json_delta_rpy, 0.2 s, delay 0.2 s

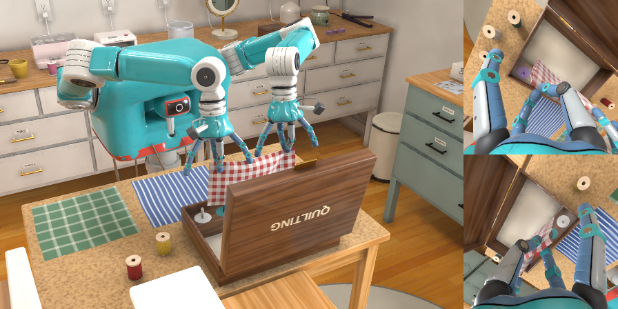R 567 -88 217, 19 -1 -98, -95 25 -19, 0, tips 0 -6 125, 76 0 122, 0 6 128, -75 0 122. L 579 99 214, 19 -2 -98, 95 -26 19, 0, tips 0 5 120, 75 0 122, 0 -8 120, -75 0 122. Base. Camera 1396 -550 794, -74 45 -50, 51 86 0

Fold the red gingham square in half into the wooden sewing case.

{"right": {"position": {"x": 0.5, "y": 0.1, "z": -0.3}, "rotation": {"roll": -0.1, "pitch": -0.3, "yaw": 0.0}}, "left": {"position": {"x": 0.0, "y": 0.3, "z": 0.0}, "rotation": {"roll": -0.1, "pitch": -0.1, "yaw": 0.0}}}
